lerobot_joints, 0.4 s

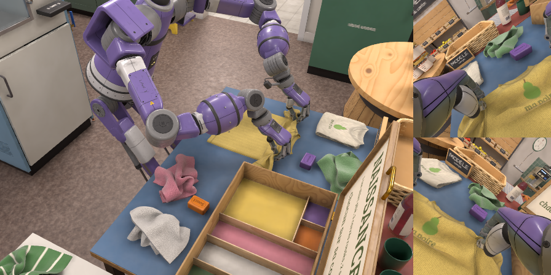R joints 78 33 -64 98 28 -76 58, 578 -100 837, 0 0 -100, 100 0 0, 0, tips 17 46 121, 20 60 126, 6 57 125, -12 51 122. L joints 105 37 -100 98 40 -62 79, 579 107 838, 0 0 -100, -100 0 0, 0, tips 15 -48 121, 20 -60 126, 4 -58 125, -12 -53 122. Torso joints 416. Base. Camera 765 -1006 1699, -33 67 -66, 89 45 0
{"right_j1.pos": 78.3, "right_j2.pos": 32.9, "right_j3.pos": -63.7, "right_j4.pos": 98.3, "right_j5.pos": 27.6, "right_j6.pos": -75.8, "right_j7.pos": 58.1, "right_grip.pos": 0, "right_thumb_x.pos": 17.3, "right_thumb_y.pos": 45.8, "right_thumb_z.pos": 121.0, "right_index_x.pos": 19.6, "right_index_y.pos": 59.6, "right_index_z.pos": 126.0, "right_middle_x.pos": 5.8, "right_middle_y.pos": 56.6, "right_middle_z.pos": 125.3, "right_ring_x.pos": -12.5, "right_ring_y.pos": 50.9, "right_ring_z.pos": 122.0, "left_j1.pos": 105.2, "left_j2.pos": 36.8, "left_j3.pos": -100.2, "left_j4.pos": 98.2, "left_j5.pos": 39.5, "left_j6.pos": -61.9, "left_j7.pos": 78.7, "left_grip.pos": 0, "left_thumb_x.pos": 14.9, "left_thumb_y.pos": -48.0, "left_thumb_z.pos": 120.7, "left_index_x.pos": 20.3, "left_index_y.pos": -59.6, "left_index_z.pos": 125.8, "left_middle_x.pos": 4.3, "left_middle_y.pos": -57.7, "left_middle_z.pos": 124.7, "left_ring_x.pos": -12.5, "left_ring_y.pos": -52.9, "left_ring_z.pos": 122.0, "t1.pos": 415.7, "forward.pos": 0.0, "left.pos": 0.0, "turn_left.pos": 0.0}

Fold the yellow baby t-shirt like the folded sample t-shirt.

{"right_j1.pos": 81.0, "right_j2.pos": 34.4, "right_j3.pos": -62.7, "right_j4.pos": 103.4, "right_j5.pos": 28.6, "right_j6.pos": -79.7, "right_j7.pos": 59.1, "right_grip.pos": 0, "right_thumb_x.pos": 21.0, "right_thumb_y.pos": 77.6, "right_thumb_z.pos": 100.9, "right_index_x.pos": 19.9, "right_index_y.pos": 31.8, "right_index_z.pos": 112.9, "right_middle_x.pos": 5.2, "right_middle_y.pos": 42.9, "right_middle_z.pos": 118.2, "right_ring_x.pos": -12.5, "right_ring_y.pos": 50.7, "right_ring_z.pos": 122.0, "left_j1.pos": 109.2, "left_j2.pos": 38.8, "left_j3.pos": -99.6, "left_j4.pos": 103.3, "left_j5.pos": 40.6, "left_j6.pos": -65.1, "left_j7.pos": 79.6, "left_grip.pos": 0, "left_thumb_x.pos": 20.8, "left_thumb_y.pos": -78.5, "left_thumb_z.pos": 101.3, "left_index_x.pos": 19.8, "left_index_y.pos": -33.0, "left_index_z.pos": 113.3, "left_middle_x.pos": 5.0, "left_middle_y.pos": -45.5, "left_middle_z.pos": 118.6, "left_ring_x.pos": -12.5, "left_ring_y.pos": -52.1, "left_ring_z.pos": 121.9, "t1.pos": 416.4, "forward.pos": 0.0, "left.pos": 0.0, "turn_left.pos": 0.0}
